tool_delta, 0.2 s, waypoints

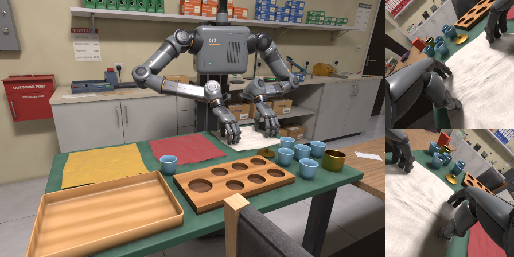R 162 363 913, 6 100 -1, 46 -4 -89, 72, tips 17 3 124, 28 91 125, 6 91 124, -17 91 121. L 328 364 988, -3 100 -5, -36 3 93, 72, tips 17 -2 124, 28 -91 125, 6 -91 125, -17 -91 121. Base. Camera 381, 0 34 94, 100 -1 0

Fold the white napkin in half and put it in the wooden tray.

R500500504500500500499t500500500i500500500m500500500r500500500 L500500504499501500499t500500500i500500500m500500500r500500500
